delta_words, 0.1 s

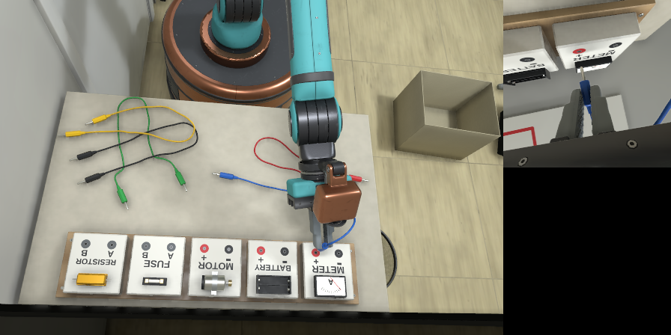R 217 688 130, 15 48 -87, 98 0 17, 10. Camera 789, 11 92 36, 99 -12 0

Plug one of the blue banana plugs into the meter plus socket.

R down 6 near 2 tipaway 0 close 10
